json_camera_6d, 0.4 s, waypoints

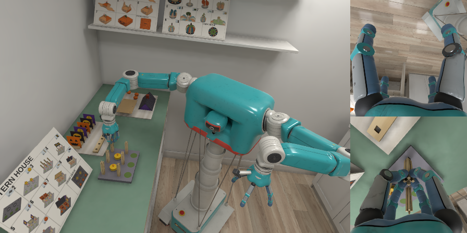R -349 131 1197, -9 80 60, 99 11 -1, 7, tips 0 -10 122, 10 0 123, 0 11 123, -11 0 122. L 285 281 816, -10 81 58, -76 -43 48, 126, tips 0 73 123, 73 0 123, 0 -73 123, -73 0 123. Base. Camera 934, 10 -81 -58
{"right": {"position": [-0.349, 0.131, 1.197], "rotation": [0.072, -0.593, 0.802, 0.994, 0.112, -0.006], "gripper": 0.007, "thumb": [0.000, -0.010, 0.122], "index": [0.010, 0.000, 0.123], "middle": [0.000, 0.011, 0.123], "ring": [-0.011, 0.000, 0.122]}, "left": {"position": [0.285, 0.281, 0.816], "rotation": [-0.642, 0.392, -0.659, -0.760, -0.434, 0.483], "gripper": 0.126, "thumb": [0.000, 0.073, 0.123], "index": [0.073, 0.000, 0.123], "middle": [0.000, -0.073, 0.123], "ring": [-0.073, 0.000, 0.123]}, "base": [0.000, 0.000, 0.000]}

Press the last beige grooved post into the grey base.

{"right": {"position": [-0.351, 0.144, 1.207], "rotation": [0.071, -0.594, 0.802, 0.994, 0.112, -0.005], "gripper": 0.000, "thumb": [0.000, 0.017, 0.101], "index": [-0.028, 0.000, 0.088], "middle": [0.000, -0.025, 0.091], "ring": [0.022, 0.000, 0.094]}, "left": {"position": [0.285, 0.280, 0.816], "rotation": [-0.642, 0.391, -0.659, -0.760, -0.433, 0.483], "gripper": 0.126, "thumb": [0.000, 0.073, 0.123], "index": [0.073, 0.000, 0.123], "middle": [0.000, -0.073, 0.123], "ring": [-0.073, 0.000, 0.123]}, "base": [0.000, 0.000, 0.000]}
